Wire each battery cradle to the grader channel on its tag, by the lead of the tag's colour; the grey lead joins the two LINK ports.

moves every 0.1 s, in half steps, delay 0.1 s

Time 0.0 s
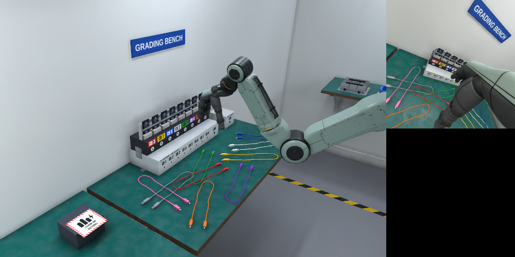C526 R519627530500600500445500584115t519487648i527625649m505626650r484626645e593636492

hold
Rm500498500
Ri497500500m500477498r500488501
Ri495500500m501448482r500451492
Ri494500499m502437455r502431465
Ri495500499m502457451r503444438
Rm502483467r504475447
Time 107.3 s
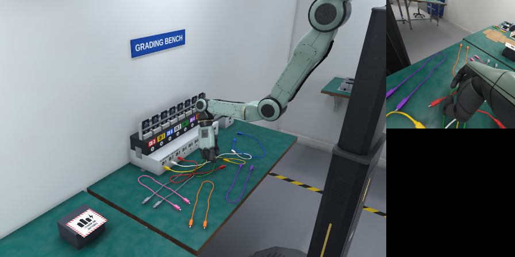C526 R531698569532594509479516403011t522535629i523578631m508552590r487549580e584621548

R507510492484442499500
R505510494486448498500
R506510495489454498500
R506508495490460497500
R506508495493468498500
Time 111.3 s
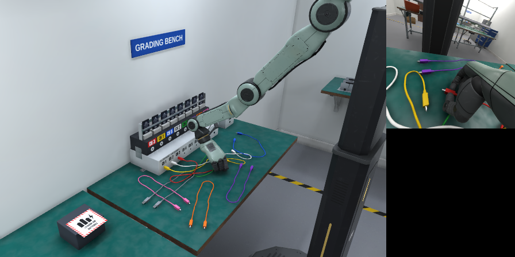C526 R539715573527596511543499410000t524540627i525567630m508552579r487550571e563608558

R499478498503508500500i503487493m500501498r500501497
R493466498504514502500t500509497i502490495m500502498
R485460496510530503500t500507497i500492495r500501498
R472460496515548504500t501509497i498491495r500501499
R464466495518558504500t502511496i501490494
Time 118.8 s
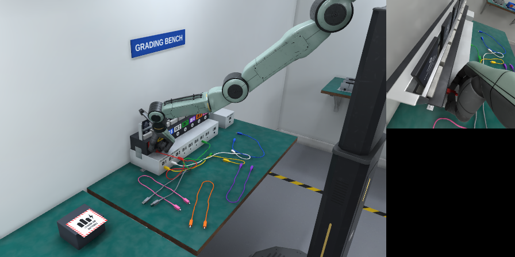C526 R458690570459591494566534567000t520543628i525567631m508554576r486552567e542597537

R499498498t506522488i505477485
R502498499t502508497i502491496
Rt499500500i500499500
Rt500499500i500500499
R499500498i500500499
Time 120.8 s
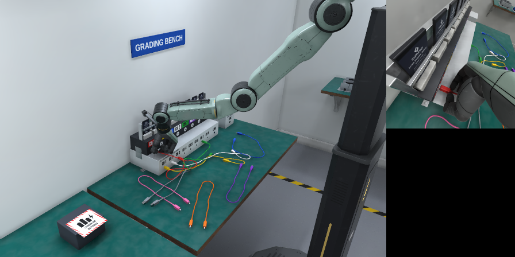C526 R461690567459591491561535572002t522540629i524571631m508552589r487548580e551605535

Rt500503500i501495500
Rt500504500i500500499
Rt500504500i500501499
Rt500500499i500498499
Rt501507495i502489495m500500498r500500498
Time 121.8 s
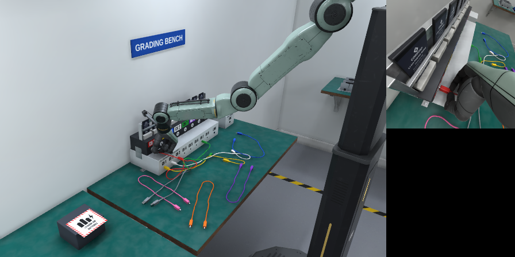C526 R461690567459591491561534572000t521543629i525567631m508553584r487548574e550605536

R483496510t504519489i505480487m500500496r500501497
R481496512t505521487i505479486m500500496r500501497
R480496510t505525484i505476484m500500497r500501497
Rt506527482i506474482m500501497r500501497
R479496508t506528480i506473480
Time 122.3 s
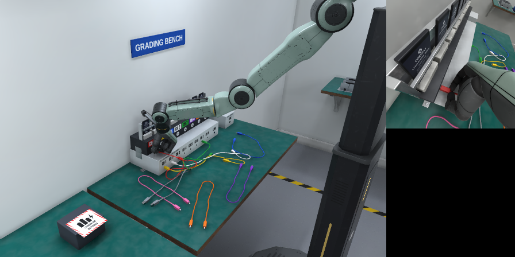C526 R460690568460591491561534571000t521545628i525565630m508553578r487550570e548602536

R478498507t506529480m500501498r500501498
R478500507r500502499
hold
R480498510
hold
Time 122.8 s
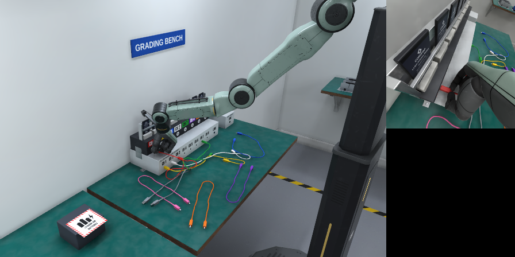C526 R460690568459591491561535571000t521546629i525565630m508554575r487552567e548602536

hold
R488498504
R496498498t506528480
R498500497t504520486i504480486m500499503r500498503
Rt502505496i501496496m500498509r500497508
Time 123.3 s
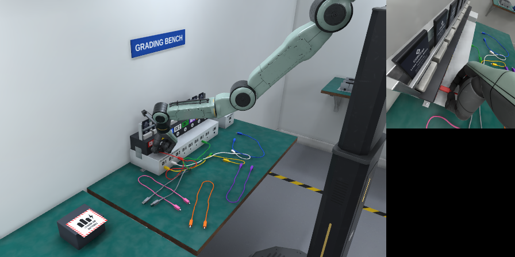C526 R461690568459591491561535571000t521546629i525565630m508554576r487552567e550604536

Rt501494499i499509500m500501509r500499508
Rt501492501i498511501m500499509r500498508
Rt501491501i498510502m500500506r500499505
Rt500496501i499504501r500499503
Rt500499500i500500501
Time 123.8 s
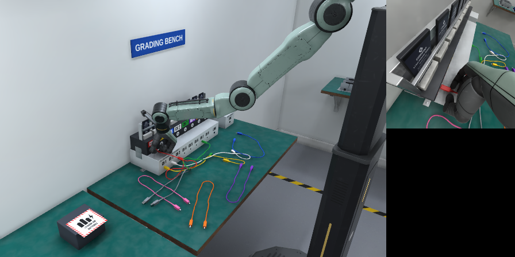C526 R460690567459591491561535572008t522537629i523576631m508552589r487548579e549604536

R502498499t500499500i500501500
R509492496t500496500i500503500
R520486493
R534482492498502501500
R546478491496504505500
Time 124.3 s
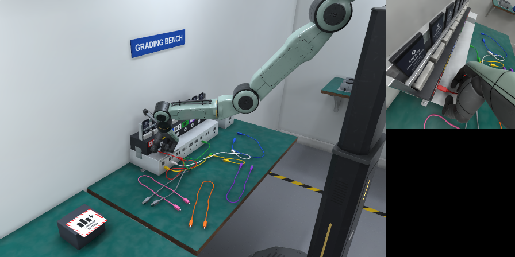C526 R463688566459591491561535571013t522534629i523579631m508553589r487548579e553607535

R558482491492506509500
R568490494487510512500
R573494498485512514500
R583498498483514518500
R590502500481518522500
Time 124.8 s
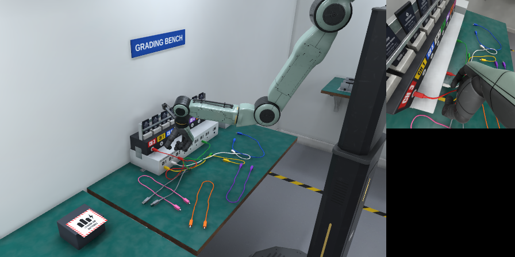C526 R480683564449585486562548562013t522533629i523579631m508553589r487548579e575619534

R598506502481520522500
R607508503484524519500
R612510504489526516500
R617510503496528505500
R621512502504532492500
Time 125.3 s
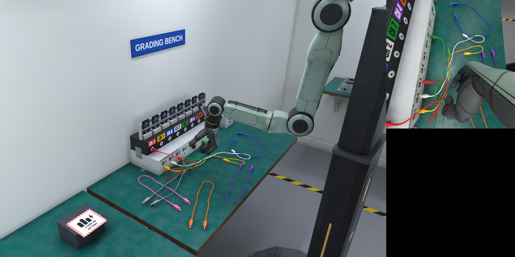C526 R509685565432572488563566540013t522533629i523579631m508553589r487548579e608628528

R621512502512532479500
R618510502517530465500
R614514502519528451500
R608518504519526446500
R596524506516522448500
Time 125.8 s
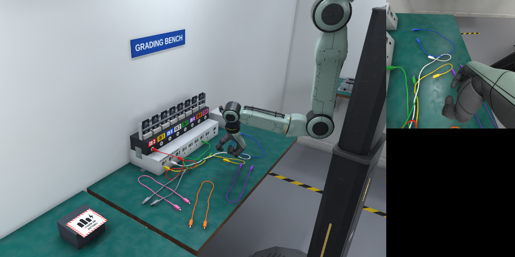C526 R543688567456588516588539526013t522533629i523579631m508553589r487548579e625627523

R585532504511518452500
R567538503509514461500
R547542503506510471500
R527540500503508478500
R512534499502506483500
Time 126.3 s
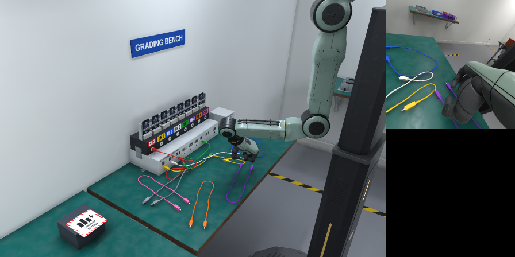C526 R564698568492596528599503515013t522533629i523579631m508553589r487548580e621628525

R503520500
hold
hold
hold
R500512513497500500500
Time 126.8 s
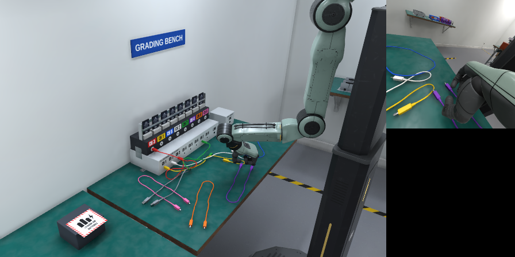C526 R565702568498596529599498513013t522533629i523579631m508553589r487548579e617628526

R498524527494500499500
R495532534493502500500
R495538534492502499500
R498538524494500499500
R500534513
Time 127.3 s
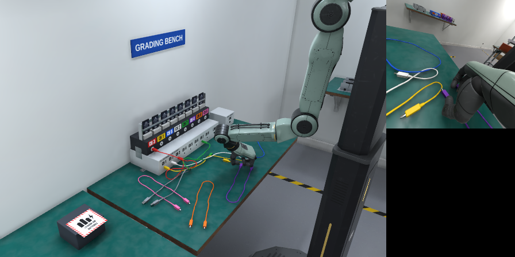C526 R564710575499597523599498512013t522533629i523579631m508553589r487548579e612628527

R501526504
R500518500500500500500t500502500i500498500
Rt500505500i500494500
R502508499
Ri501495500
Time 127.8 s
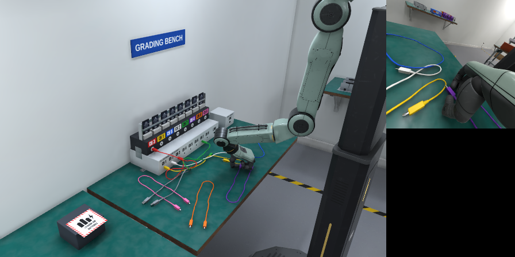C526 R564715576499597523599499512010t523535628i523576631m508553589r487548579e609628528

Ri501495500
Ri501495500
Rt499503501i500495500
Ri500495500
Rt500499500i500499499
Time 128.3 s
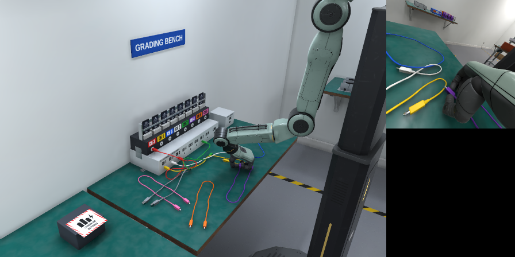C526 R563715576498597523599499512005t522537628i524569631m508553589r487548579e609628528

Rt501505498i501496497m500500499r500500499
Rt501511496i502491495m500500496r500500496
Rt501514495i502489494
Rm500500496r500500496
Rt501514495i502489494m500500496r500500497
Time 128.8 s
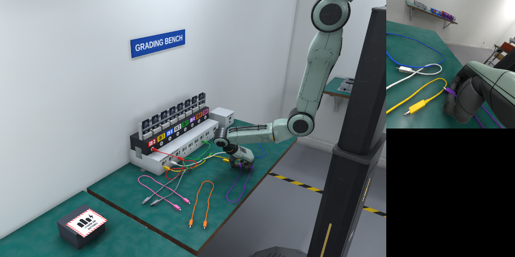C526 R563715576498597522599499512001t523539627i525566629m508553585r487548576e609628528

Rm500500496r500500497
Rm500500496r500501497
Ri502488494m500500496r500501497
R506502498
R504488499m500500497r500501497
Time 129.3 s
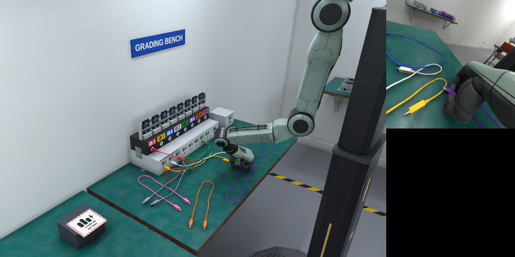C526 R563715576498597522599499512001t522539627i525565630m508553579r487549571e609628528

R498470501500498500500
R476454505500492503500t502510496i502492495m500501498r500501498
R449452508499484506500t502506498i501495497m500501498r500502498
R421460514497476510500m500501499
R402472518494468512500
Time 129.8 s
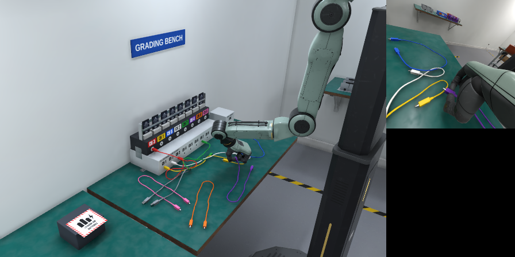C526 R556705578493598521598502521001t522540628i525566630m508554575r487552567e609628528

R393482520494462515500t501506498
R390488520492460516500t501507498r500500501
R393490520492458516500t501508497i501493496
R398490521491460514500t502510496i502491495
R410496520490466513500t502511495i502490494
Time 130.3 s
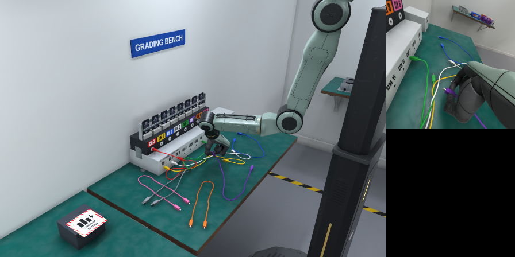C526 R525701583475597508582517554001t522540628i525566630m508554575r487552568e598626531

R419502518493474510500t502512495i502489494
R433508517494480509500t503514494i503487493
R448512517495484506500
R462516516498490504500
R474516512500494503500
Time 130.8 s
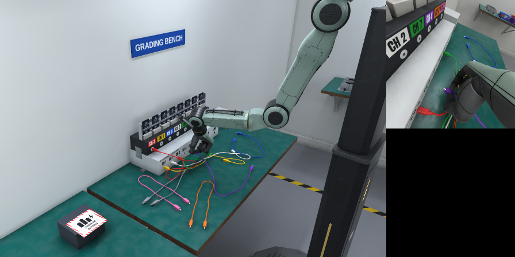C526 R505703587468595495567526569001t522540628i525566630m508554575r487552568e586623536

R489510506498496501500
R497504502
Rt502512495i502489494
R502500499t502507497i501493496r500500499
Rt502505497i501495497
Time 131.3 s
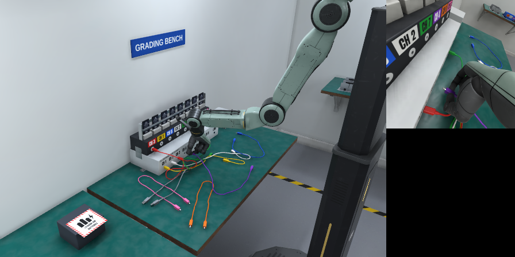C526 R503704588467594494566527570001t522540628i525566631m508554575r487552568e582622538

hold
hold
R492510506501490502500t501506498
R484522515502480503500
R480520517502484503500t501507498r500500501
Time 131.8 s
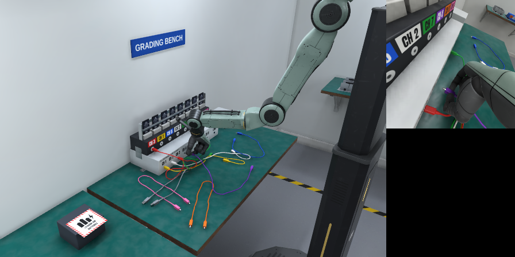C526 R502706589467594492561527574001t522540628i525566630m508554575r487552567e582622538

R480514517501490502500t502508497i501493497
R484506512t502510496i502492495
R490500507t502508497i501493496
R494500505t502507498i501494497r500500499
R494500505t502506498i501495498
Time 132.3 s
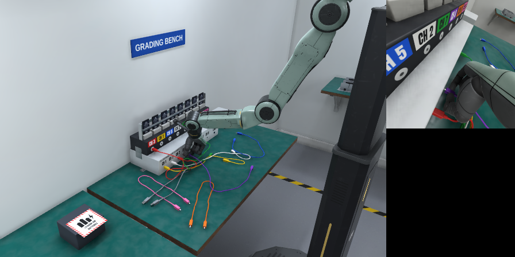C526 R497709592467594491556528578001t522540628i525566630m508554575r487552568e578620541

hold
Ri501494497
Rt502508497i501493496r500500501
Rt502510496i502491495
Rt503513494i503488493m500500501
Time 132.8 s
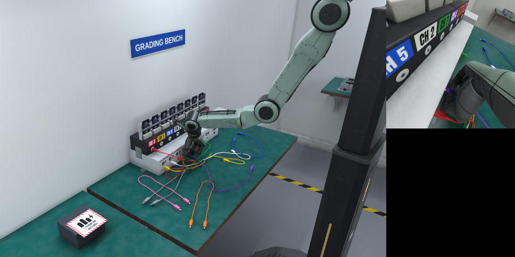C526 R497709593467594491556527578001t522540628i525566631m508554575r487552567e578620541

R494498505t503522488i504480486r500499501
R488498507t504527483i503474480
R484496505
R484496505t507528483i505472478r500500499
R485496504i506472479
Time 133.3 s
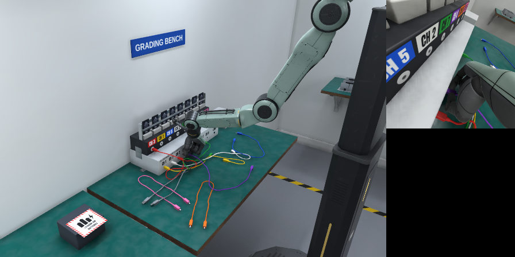C526 R496709594467594491556528578000t520543627i525566631m508554576r487551568e576619542

R487496502i506472480
R487498502
hold
hold
R492498499
R496498495t507521488i505478486
